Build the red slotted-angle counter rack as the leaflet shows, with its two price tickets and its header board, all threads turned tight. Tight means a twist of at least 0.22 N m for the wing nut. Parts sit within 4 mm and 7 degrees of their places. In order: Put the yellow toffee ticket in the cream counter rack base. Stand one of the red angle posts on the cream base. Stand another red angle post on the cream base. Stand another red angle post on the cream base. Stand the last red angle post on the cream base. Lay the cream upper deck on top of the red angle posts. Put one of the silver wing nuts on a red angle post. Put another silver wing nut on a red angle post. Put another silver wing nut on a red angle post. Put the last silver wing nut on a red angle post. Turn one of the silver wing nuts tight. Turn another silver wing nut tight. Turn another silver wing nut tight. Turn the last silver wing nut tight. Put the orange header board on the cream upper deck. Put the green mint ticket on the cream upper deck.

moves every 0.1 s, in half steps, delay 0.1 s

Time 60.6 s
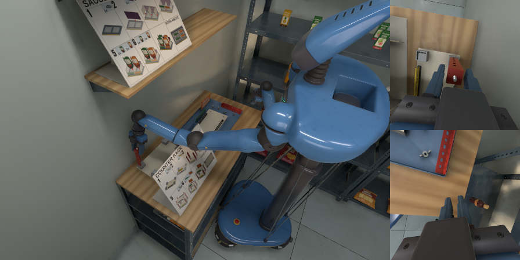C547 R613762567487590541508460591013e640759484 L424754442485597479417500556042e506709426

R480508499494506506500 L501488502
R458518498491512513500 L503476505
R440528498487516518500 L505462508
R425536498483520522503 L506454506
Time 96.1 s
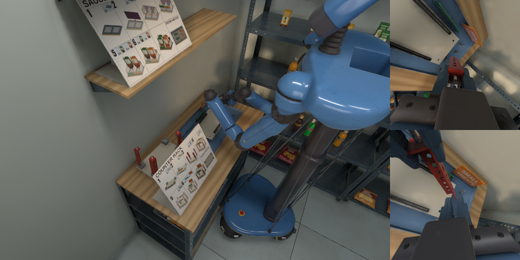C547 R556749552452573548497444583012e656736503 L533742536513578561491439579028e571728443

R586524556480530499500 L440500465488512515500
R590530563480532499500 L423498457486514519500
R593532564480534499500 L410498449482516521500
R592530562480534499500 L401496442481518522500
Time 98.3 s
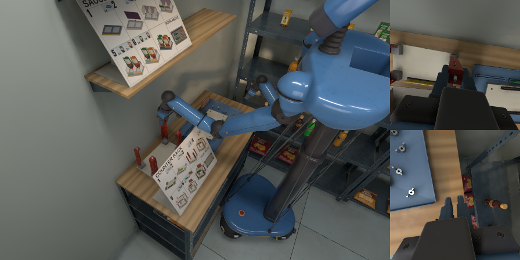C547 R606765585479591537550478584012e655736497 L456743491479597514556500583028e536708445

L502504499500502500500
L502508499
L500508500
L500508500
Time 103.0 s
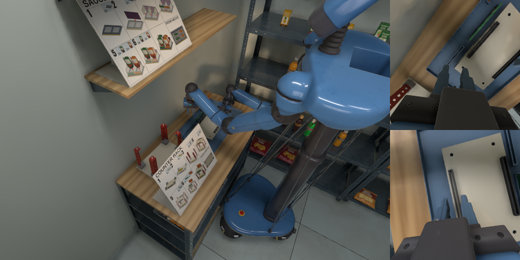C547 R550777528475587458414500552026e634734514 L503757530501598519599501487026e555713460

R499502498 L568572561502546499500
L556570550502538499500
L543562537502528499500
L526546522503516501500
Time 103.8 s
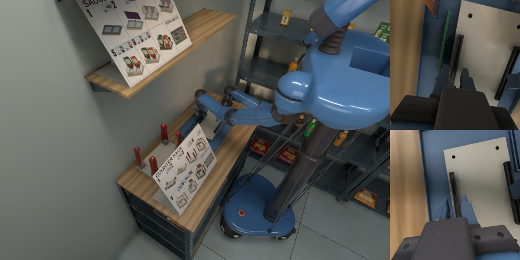C547 R550778528475587457413500550026e634734514 L520779545510598518587500450026e558708468

hold
R499508498500502500500 L502508499
R499518498 L502516499
R501526497 L502526499
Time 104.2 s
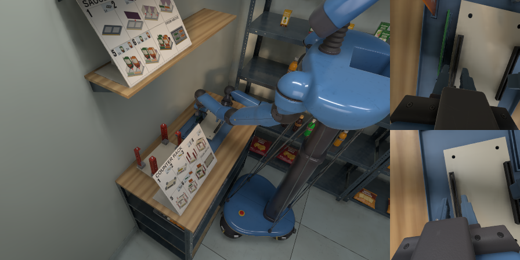C547 R550779528475587457414500550026e634734514 L520780545510598518587500450026e557708469

R500530500 L500530500
R500526500 L500526500
R500518500 L500516500
R502510499 L500508500
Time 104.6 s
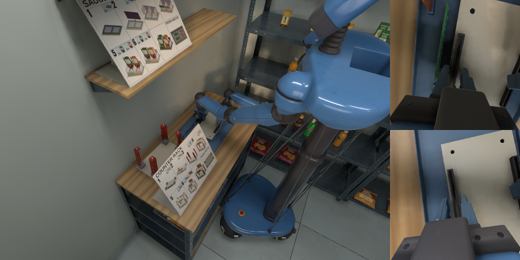C547 R550785528475587457414500550026e634734514 L520786545510598518587500450026e556705470

hold
hold
R500498500500500500474 L502500499500500500474
hold
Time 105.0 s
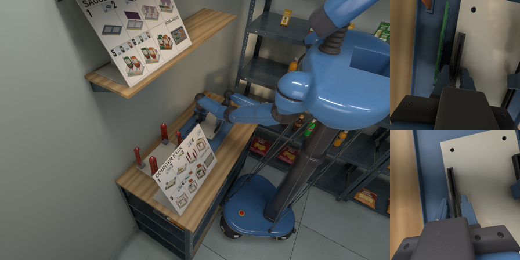C547 R550786527475587457414500550026e634734514 L520787545510598518587500450026e556705470

hold
hold
L500498500
hold
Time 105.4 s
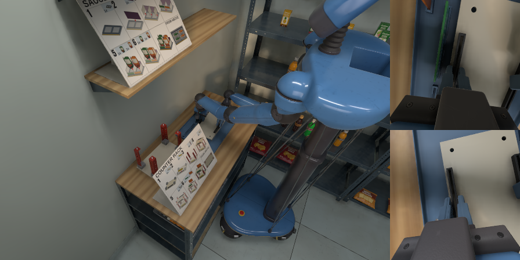C547 R550786527475587457414500550012e634734514 L520787545510598518587500450012e556705470

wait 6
R500488500 L500486500
R500476500 L500474500
R497464499 L499462498
R492454495 L495452496
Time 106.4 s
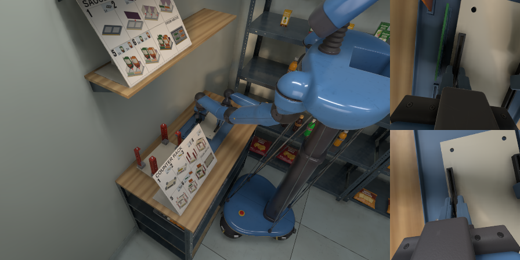C547 R550782528475587457414500550012e634734514 L520783545510598518587500450012e557707469

R483442492500502500500 L486440493
R474434488 L476432489502502499500
R461428484500502500500 L464428485
R452426481 L455428481499502498500
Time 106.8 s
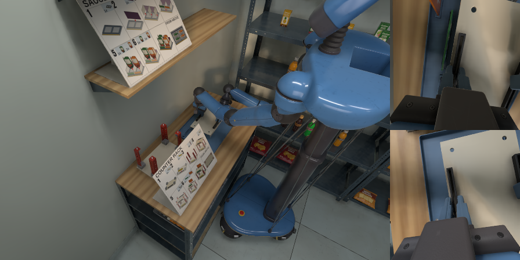C547 R545770526475587458414500551012e629733515 L516770543510598518586501449012e556708467

R447426480498504501500 L449426480
R445426478 L447426480500502500500
R443426477 L447426480500504500500
R444426476498504501500 L445424478
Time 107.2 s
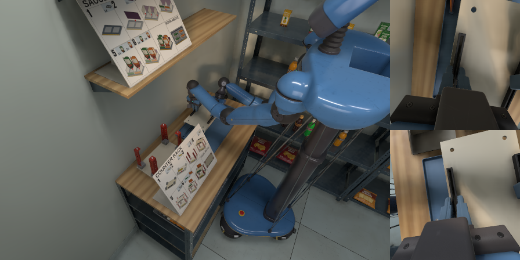C547 R532752520474587458415500552012e617729518 L503752539511598518585500448012e548703467

R444426476 L445426478
R443428477500504500500 L445428478501504497500
R437438476 L440438477
R433452474499504503500 L436450475500504500500
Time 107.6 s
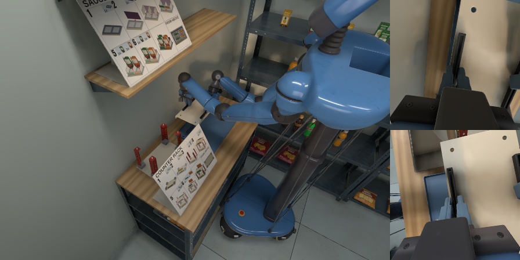C547 R519737515474587458416500554012e603722519 L490738534511598518584500446012e540694467

R432466472499504503500 L436466475
R438478473500504500500 L441478474500504500500
R448488479500504500500 L451486479
R460494485 L461494484500502500500
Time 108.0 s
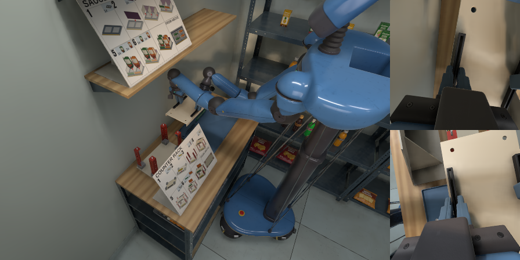C547 R507732510473587459417500556012e593714518 L478733529512598518583500444012e531684467

R478496492 L480496491
R494496499499502503500
hold
hold
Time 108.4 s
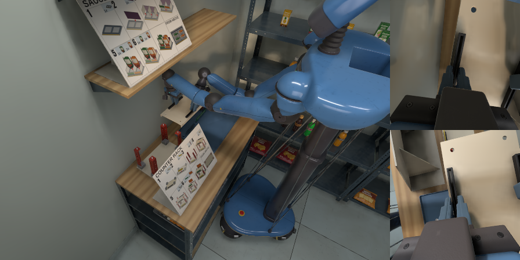C547 R502732508472587459417500556012e591713517 L474733528512598518583500444012e529681467

hold
B500506500
B500515500
B500526500
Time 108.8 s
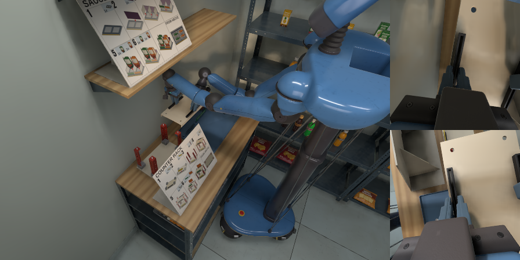C547 R502732507472586458417500556012e589713515 L474733526511598517583500444012e528681464

B500536500
B500545500
B500551500
B500555500
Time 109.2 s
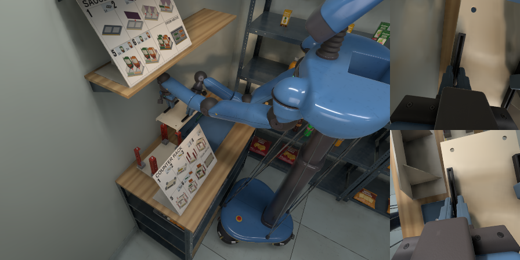C547 R491732490472587459417500556012e580713499 L463733510511598517583500444012e518681448

B501558499
B501559499
R501498502 B500558499
B500555500
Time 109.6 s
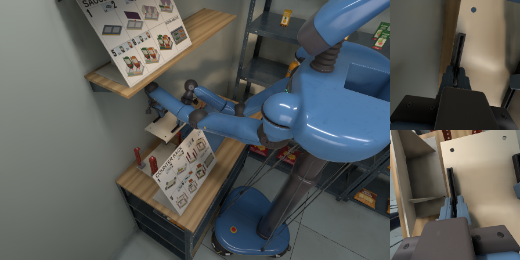C547 R479732471472587459417500556012e566713477 L451733491512598517583500444012e504681427

B500550500
B500543500
B500534500
B500524500
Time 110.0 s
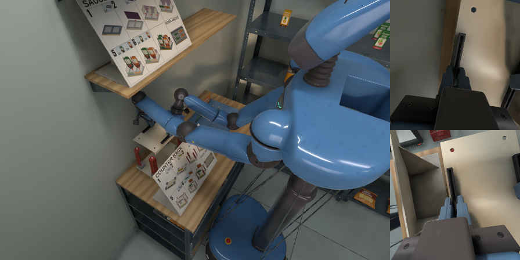C547 R467732451472587459417500556012e556713461 L439733471512598518583500444012e494681410

B500514500
hold
hold
hold
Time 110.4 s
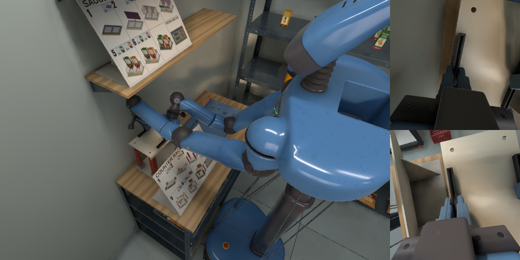C547 R465732449472587459417500556012e554713458 L437733468512598518583500444012e492681407

hold
hold
hold
hold
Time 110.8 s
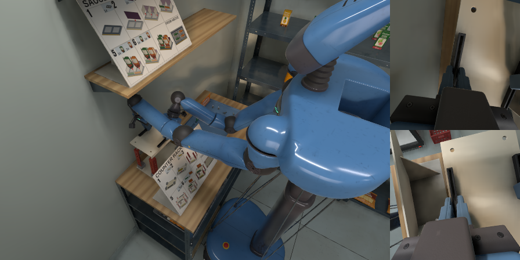C547 R466732450472587459417500556012e554713458 L438733469512598517582500443012e492681407

hold
hold
R503514498500500500500 L503512498
R501528494 L500526493
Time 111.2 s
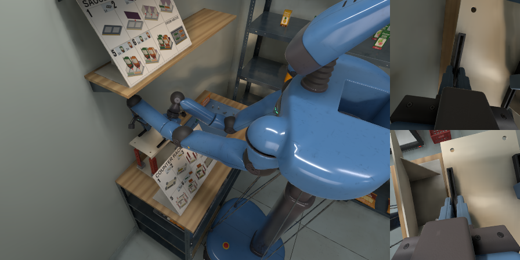C547 R465734449472587459418500557012e554713458 L437734469512598517582500443012e492681407

R500532493 L500530493
R501524497 L500522496
R502514499 L502512499
R501506502 L501504502
